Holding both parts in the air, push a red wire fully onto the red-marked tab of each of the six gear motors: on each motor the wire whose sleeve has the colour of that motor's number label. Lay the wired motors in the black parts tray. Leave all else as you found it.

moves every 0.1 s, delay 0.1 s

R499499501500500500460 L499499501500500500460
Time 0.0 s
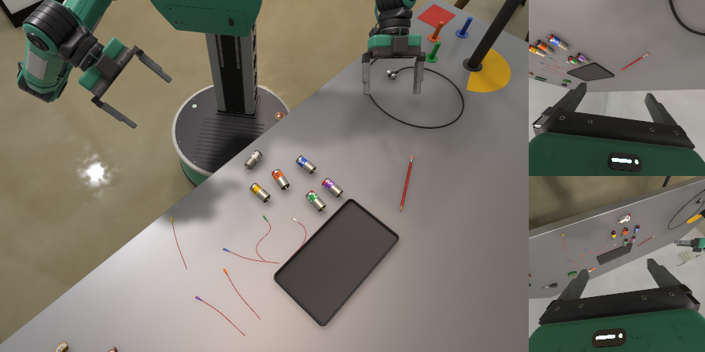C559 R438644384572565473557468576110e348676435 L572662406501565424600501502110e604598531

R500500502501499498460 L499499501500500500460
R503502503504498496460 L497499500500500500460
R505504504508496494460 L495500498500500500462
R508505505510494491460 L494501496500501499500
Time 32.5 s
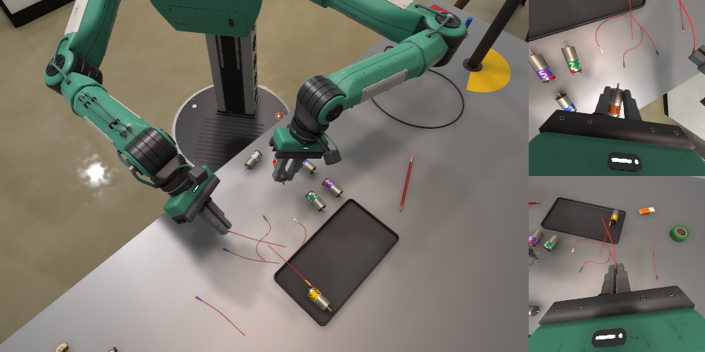C559 R476674326560569460460482410004e384655416 L506679359468592476410463479024e596640430

R498489519492484497500 L501493493502507504500
R498490520492484498500 L501494492502508504500
R498492521492483498500 L501494492502508504500
R498492521493483497500 L501494491501508504500
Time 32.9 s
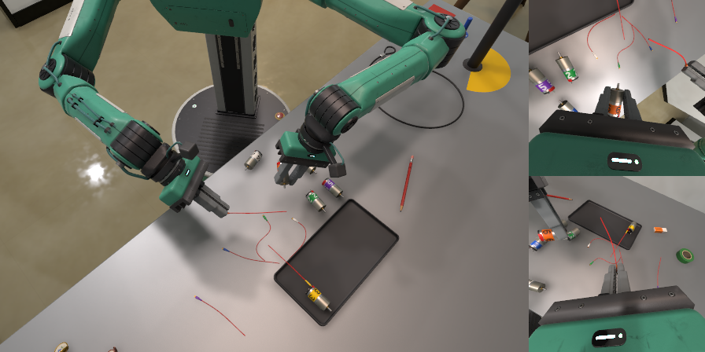C559 R476670334571562468483472406004e377659418 L506677355459590484410457489024e595640429

R500492522493483497500 L500495491501507504500
R501493522492483498500e495507504 L499496491502507504500
R503494523492483498500e497506503 L497497490502508504500
R505495523492483497500 L495497490501508504500
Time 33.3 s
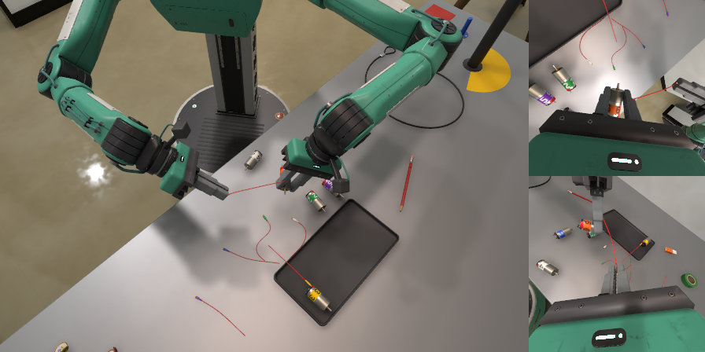C559 R476667343580557481506460408004e373663420 L507675350452587491412452498024e593641426

R507496521492483497500 L493497490501507504500
R510496520492484498500 L491497491501507504500
R512497519492484498500 L490497493502508503500e485500486
R513498518492483497500 L488498494502508503500
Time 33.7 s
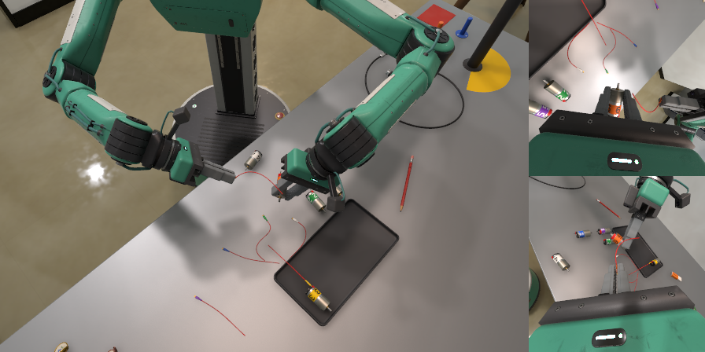C559 R480665352585552495526449418004e374667420 L503675346446584499416446507024e588643422

R515499516492483497500 L486498494501507504500
R517499514493484498500 L485499496501507504500
R518499512492484498500 L485498498502508504500
R517500510492484498500 L485498500502508504500
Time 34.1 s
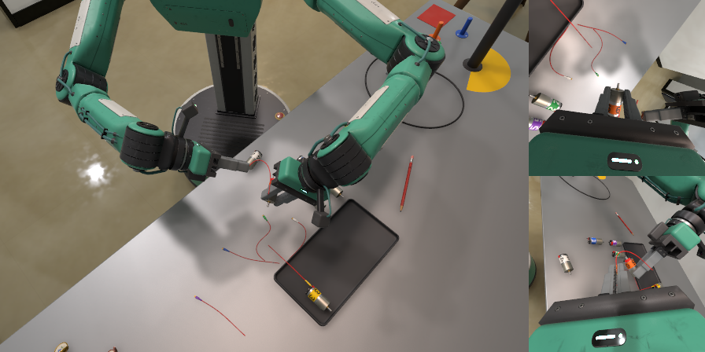C559 R487665358586549511543438434004e382668420 L497675343442581508421441515024e582643416

R518501508493485498500 L485498501501507504500
R519503507493486498500 L486499502501506503500
R516504505495490499500 L490498503501504502500
R512505502497495499500 L494498504501503501500
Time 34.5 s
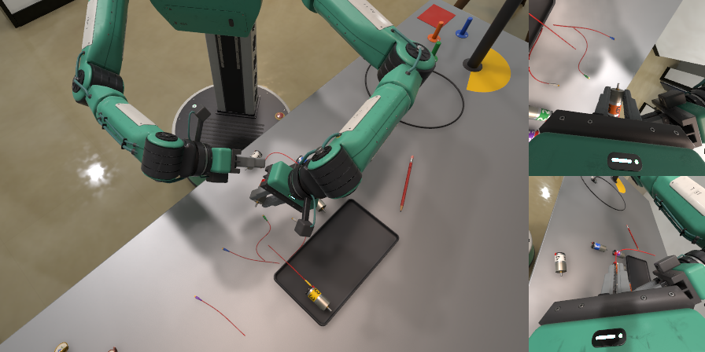C559 R495666361584548524553431451004e393666418 L492674343439578516425437522024e576645412

R506503501
L499498502
hold
hold
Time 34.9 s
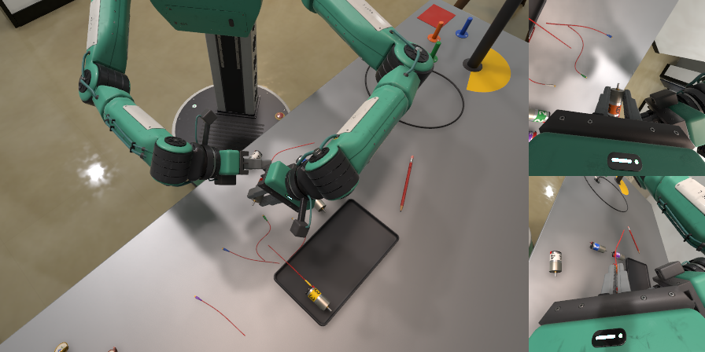C559 R498668361584548527555429455004e397665418 L491674344439577518427436523024e575646411

hold
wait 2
R500499501
hold
hold
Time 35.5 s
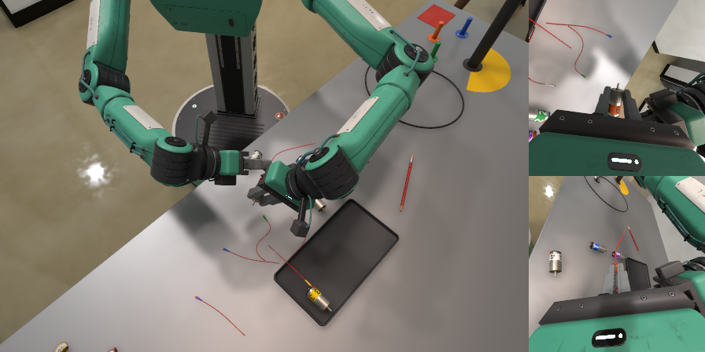C559 R498668361584548526555429455004e397665418 L491674344439577518427436523024e575645411

hold
R497498499499500500500
R496498497498500500500
R495499495498500499500
R495500494
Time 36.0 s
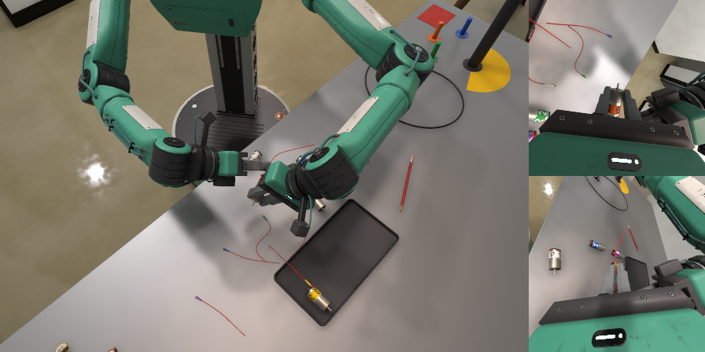C559 R497668359584548526555429456004e397665417 L491674344439577518427436523024e575645411

R495500494499501499500
R496499496
R497499497
hold
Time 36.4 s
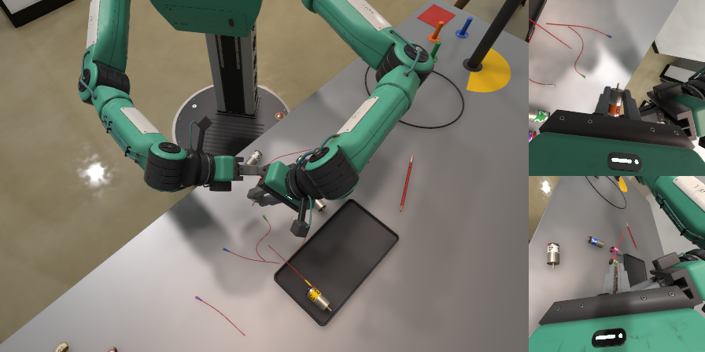C559 R496668357584548525554428457004e397665417 L491674344439577518426436523024e575645411

R498499499
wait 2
R496500497499501501500
R495500495
R495501493499502501500
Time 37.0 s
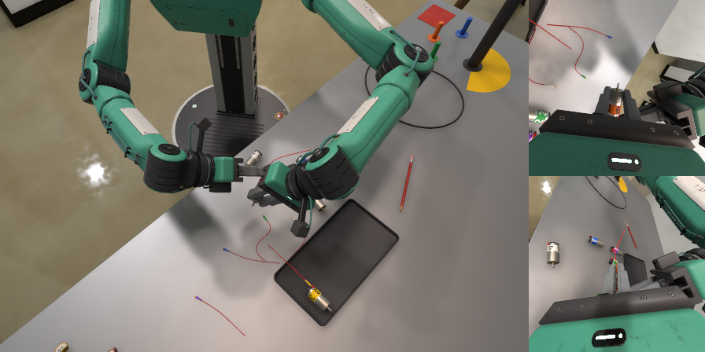C559 R496669356584548525554428457004e398664417 L491674343439577517426436523024e575645411

R494501492498503501500
R493501492e497494498
R494500493498502501500
R494500492
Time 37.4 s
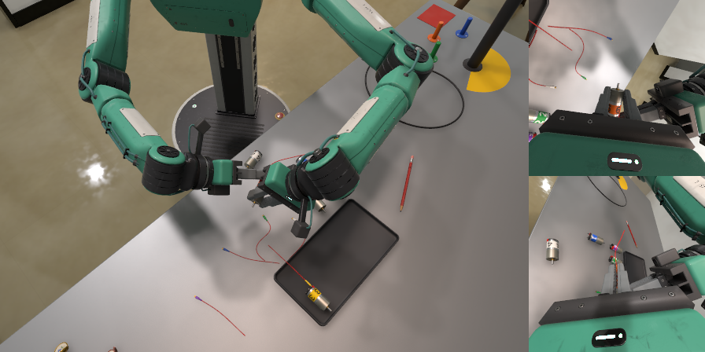C559 R495669355584548524554428457004e398663417 L491674343438577517426436523024e575646411

R494501492498503502500
hold
hold
R495500497499502500500
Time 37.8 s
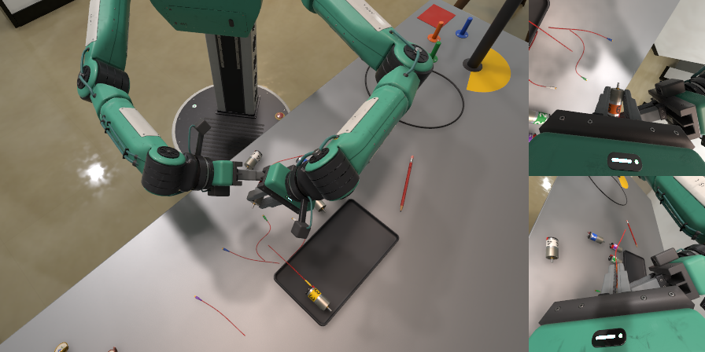C559 R495669354584549524555428458004e398662416 L491675342438577516426436523024e575646411

R497500501500502500500
R498499503500501500500
R499499504500500500500
R500498505
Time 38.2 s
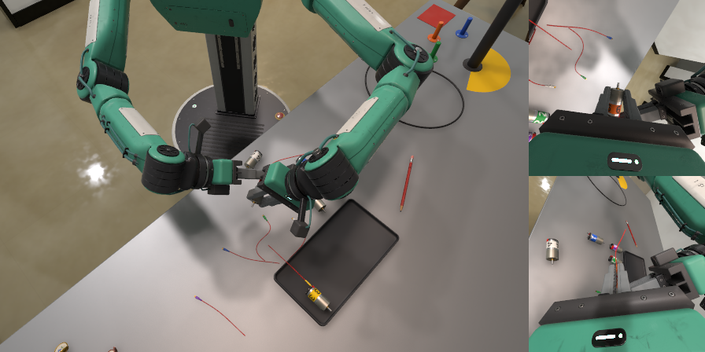C559 R495669355584549524554428457004e397663417 L491674343439577517426436523024e575646411

R500499505501499500500
R500499504
hold
hold
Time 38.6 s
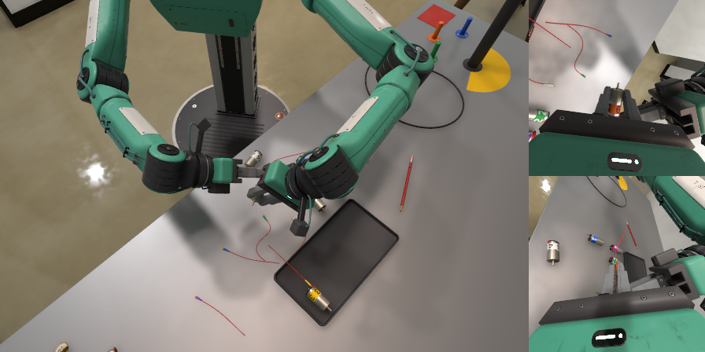C559 R495669356584548524554428456004e397663417 L491674344439577518426436523024e576646412

hold
R499499502500500499516
hold
R499499501500499500500
hold
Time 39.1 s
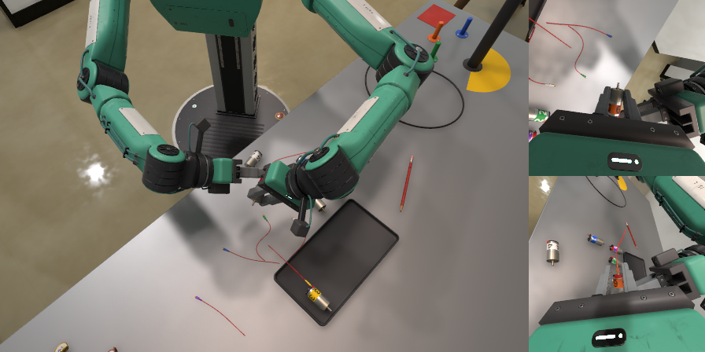C559 R495669356585548524553428456020e397663417 L491674344439577518427436523024e576646411

hold
R499499502
hold
R499499502
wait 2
R492495500500501500500 L504498502500499500500
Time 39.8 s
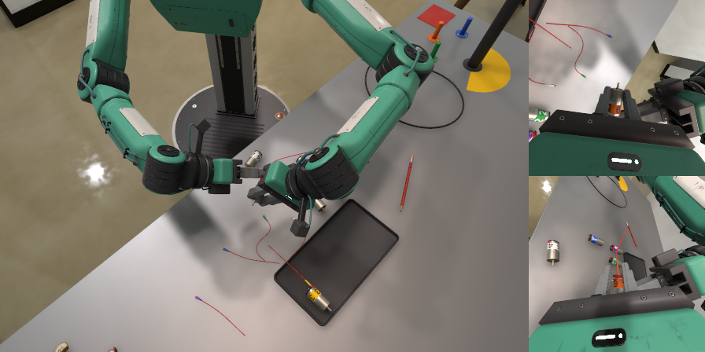C559 R495669356584548525554428457020e398663417 L491674344439577518427436523024e575646411

R486491498501503500500 L509497502499498499500
R486491497504508501500 L511496499499494496500
R489493497507512503500 L512496495499490493500
R492495498508514503500 L512497493498488491500
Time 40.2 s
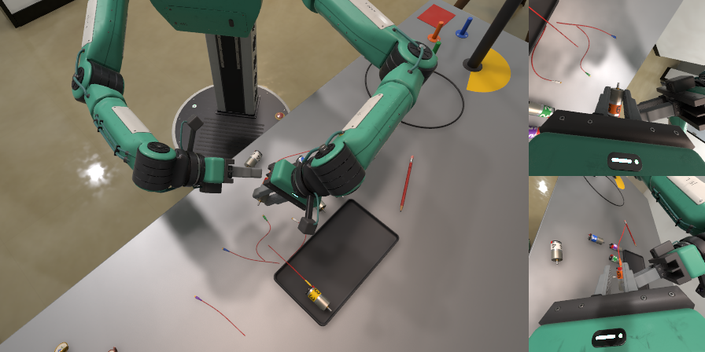C559 R491666354585548521552430451020e393663417 L494674343440579514424438520024e578645413

R494495498508516503500 L512498491498488491500
R496496499509516503500e485500501 L513497489498488491500
R497497499509515503500e487498501 L514498487499488492500e499489499
R498498498508515503500 L515499485499488492500
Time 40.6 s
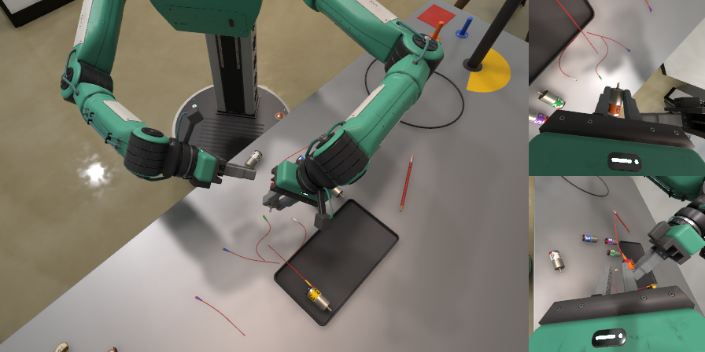C559 R489665353586550508542440432020e386664418 L500673339450586502414450506024e580641414

R499498499508515503500 L517500484498488491500
R500499499508516503500 L517501483498488491500
R501500499508516503500 L518500481498488492500
R502500499509515503500 L519502480498488491500
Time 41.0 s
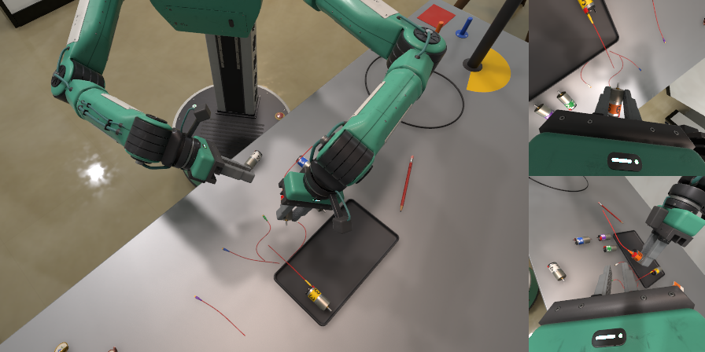C559 R489664352584555494526452416020e381664418 L508674331461592492408461490024e579637413

R503501499509515503500 L519503479498488491500
R505502499508516503500e501490497 L519503478498487491500
R506502499508516503500e502488497 L519504479498487491500
R506503499508515503500 L518505480498488492500
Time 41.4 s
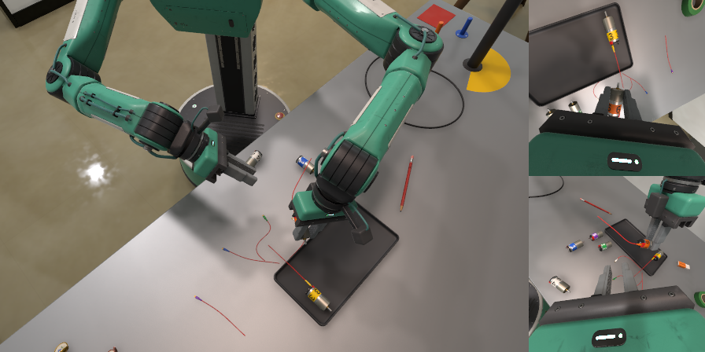C559 R491666351578560483507465407020e380660417 L516676321476596484408473474024e576634411

R507504500508515503500 L518506480498488492500
R507506499509516503500 L517506480498488491500
R508506499509516503500 L515506482498488491500
R509506500508515503500 L513507484498488491500
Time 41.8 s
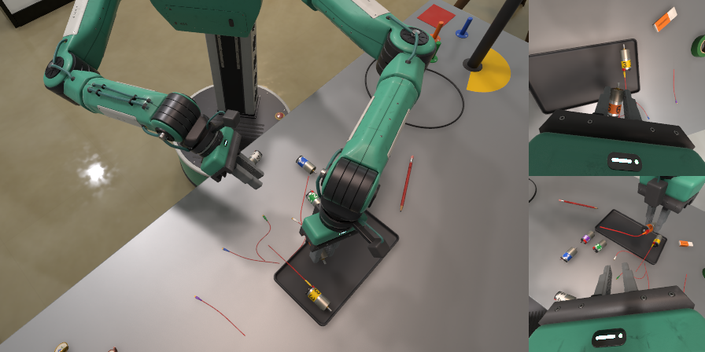C559 R494668350570567474485477404020e382656416 L525679311492597479411483457024e570632407

R509507500508515503500 L512508486498488491500
R508508500509516503500 L511508487498488492500
R508509500508516503500 L509508489498488492500
R508510500508515503500 L507509492499490492500
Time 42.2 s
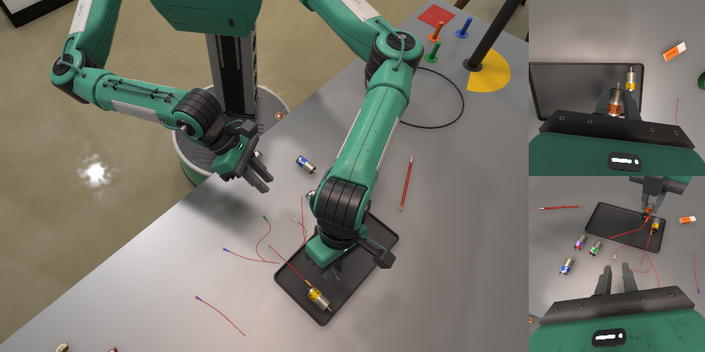C559 R498672349560573468464489408020e389653415 L531683304508597476419493441024e563632404

R508511500508515503500 L506510494499491493500
R508515501507513503500e520495499 L504511496499494495500
R507517501506510502500 L503511497499497497500
R504515500504507501500 L501509499
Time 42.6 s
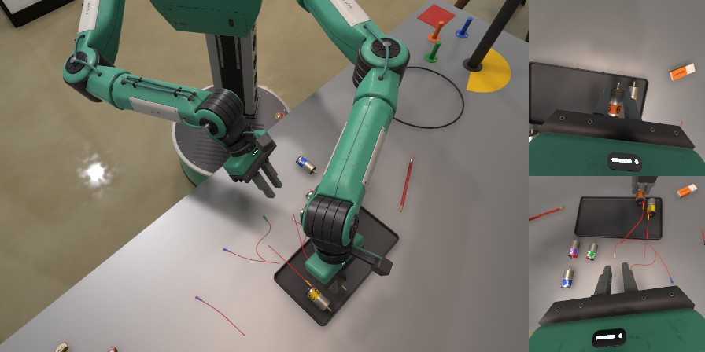C559 R502678349549580465444498417020e397651414 L533688301521595477427500431024e556633401

R502513501 L499507501
R500507501 L499503502
hold
hold
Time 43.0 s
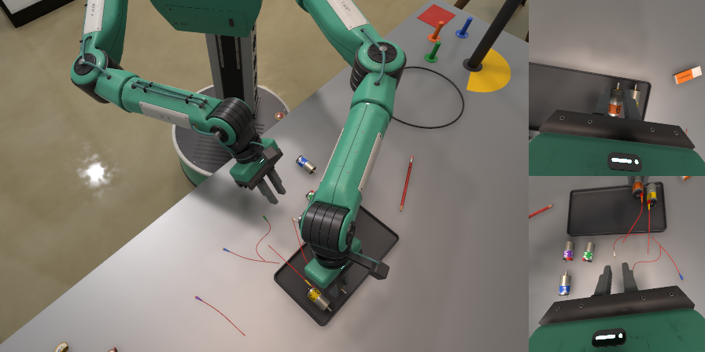C559 R504684348546582465439500421020e400653415 L534692300522595477428500430024e556635400

hold
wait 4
L500502501500499500500
L500506501
L499509501
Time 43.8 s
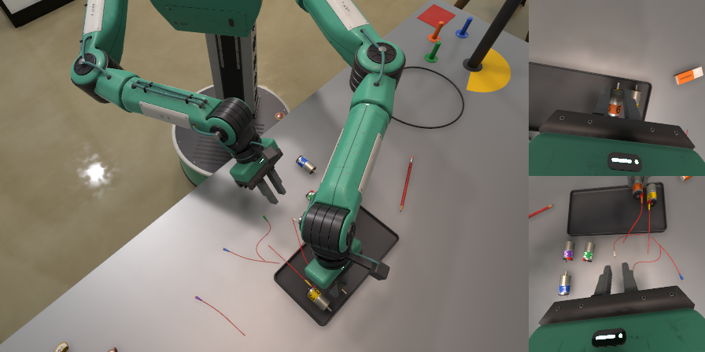C559 R504684348546582465439500420020e400653415 L534693300522595477429500430024e555635400

R499499502 L499510501
L499509501
L499508501
L499505502
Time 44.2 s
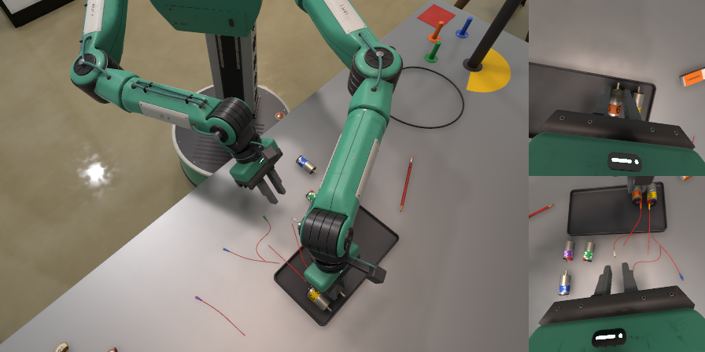C559 R504684349546582465439500420020e400653415 L534698300523595477429500430024e555638400

L499502502
hold
hold
L500499501500500500510
L500499501500500500507
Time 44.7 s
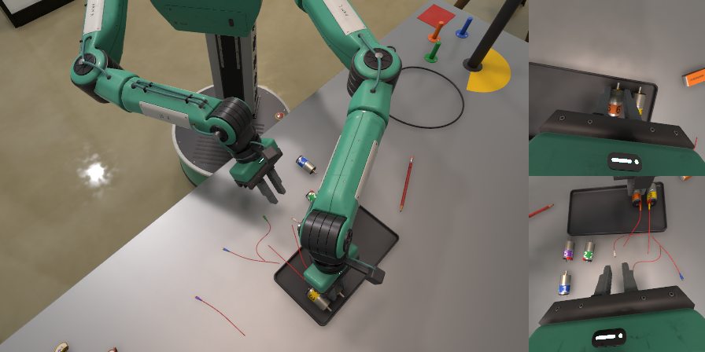C559 R504684349546582465439500420020e400653415 L534699300522595477429500430024e555639400

hold
L499498502
hold
hold
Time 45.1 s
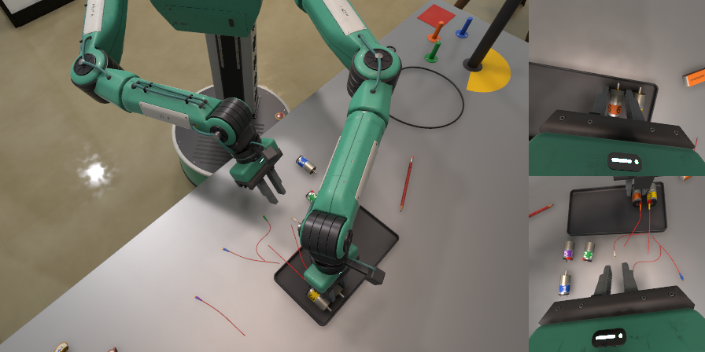C559 R504684349546582465439500420020e400653415 L534700300522595477429500430031e555639400

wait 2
R488498502500500500495 L499489502
R477497502 L498479504500501500500
R470495502 L493474510500506500500
R469493503 L490475515500513500500
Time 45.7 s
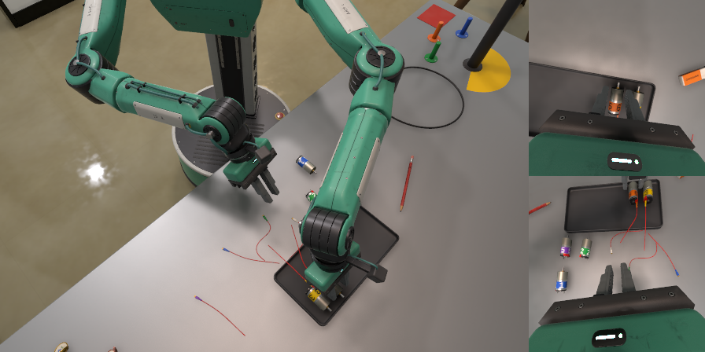C559 R499684349546582465439500420015e395653415 L534695300522595477428500430031e556637400

R474493503 L491481518501516500500
R479495503 L490487520501517500500
R480496502 L487489522501518500500
R480495502e484496501 L484490526501518500500
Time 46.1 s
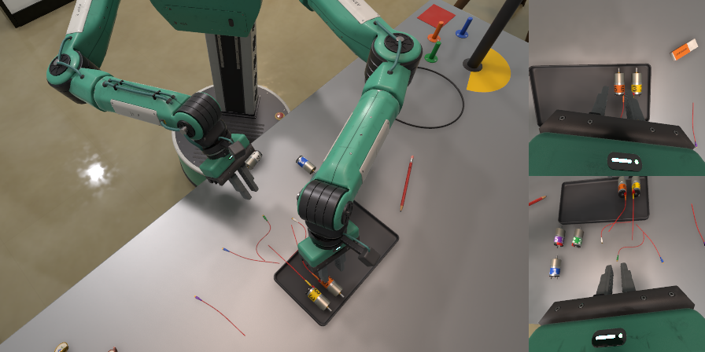C559 R488681350546582465439500420015e384654415 L530687307517595473414501448031e565633405

R481495502e485495501 L481492530501517500500
R482495502e487500502 L480493532501517501500
R482496502 L479494534501517501500
R483496502 L478495536501516500500
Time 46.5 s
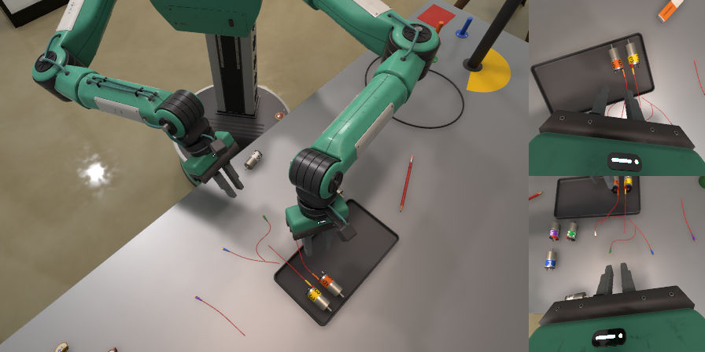C559 R479680350546582465439500420015e377653416 L522684320509595471404501473031e575632410

R484496502 L477497537501515500500
R484497502 L476498539501515500500
R486498502 L476499539501515500500e509499507
R487499502 L476500539501515500500e506498505
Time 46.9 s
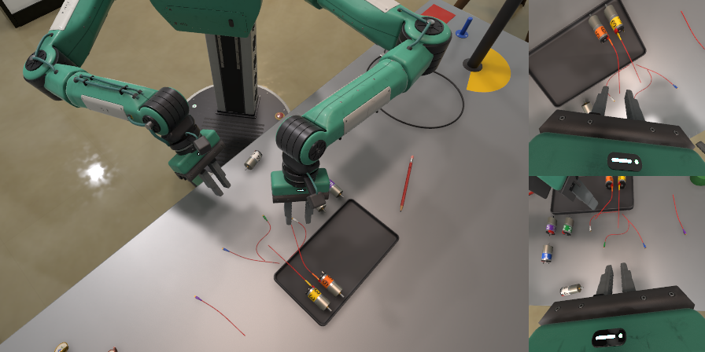C559 R472678351546582465440500420015e371654418 L512683336502595470400501497031e581632415

R488499502 L475501540502515500500e505501504
R487499502 L475503540502515500500e504503503
R488499502 L476503539501515501500e502502502
R489501502 L476504540501515501500e502501502
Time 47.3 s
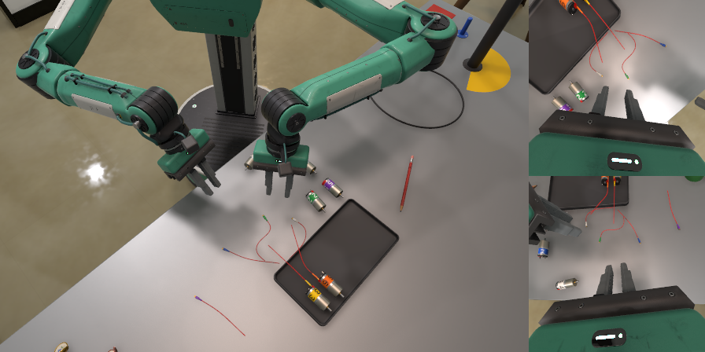C559 R467678351546582465439500420015e366654419 L502683353495596471402501520031e584631418

R490502501 L476505538501515500500
R491503501 L477506537501516500500
R492505502 L478508535501515500500
R493507502 L481510532501513500500
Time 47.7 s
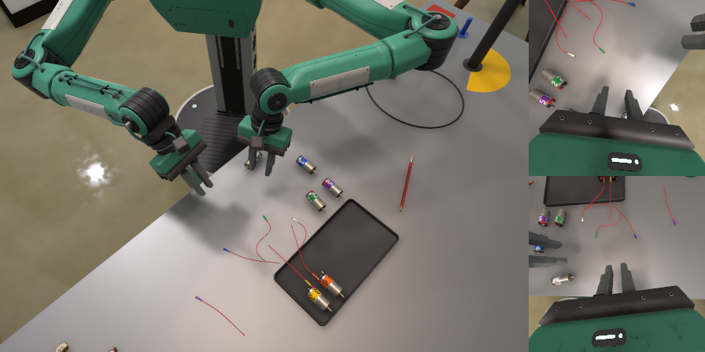C559 R463679351546582465440500420015e363655421 L492686370488596474410501543031e585632418

R494508501 L485511523501508500500
R496508501 L491510514500503500500
R499505501 L496506507500501500500
hold
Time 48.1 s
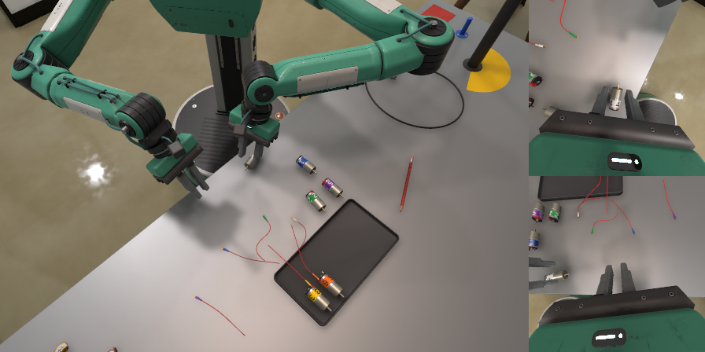C559 R460683351546582465439500420015e361658422 L486691380485596476416500554031e584634417

hold
hold
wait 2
L499499500
hold
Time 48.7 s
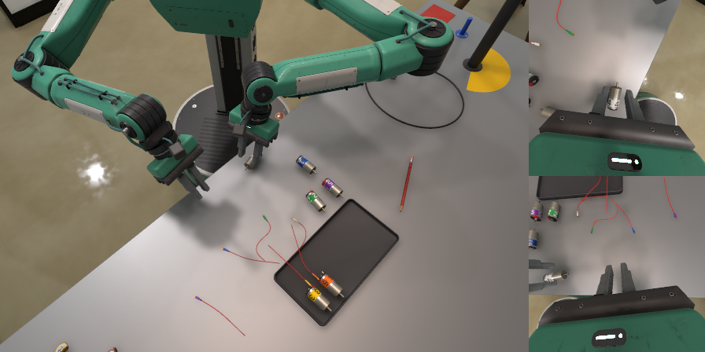C559 R461684351546582465439500420015e361658422 L486692380485596477416500554031e584635417

hold
hold
L500504502500501500509
L500509502
R499499501 L500513502500501500500
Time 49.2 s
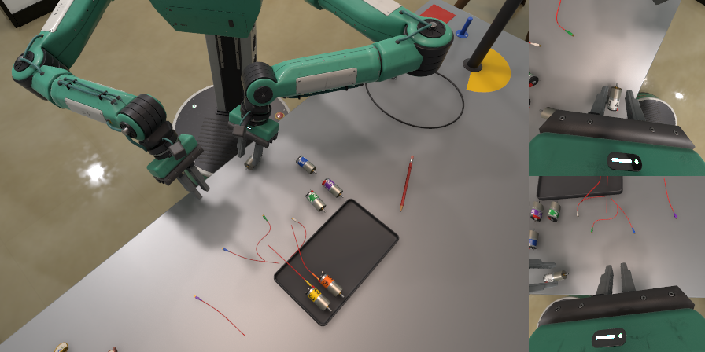C559 R461684351546582465440500420015e361658422 L486692380485596477416500555039e584635417

L499515502
L500514502
L500511501
L499507501
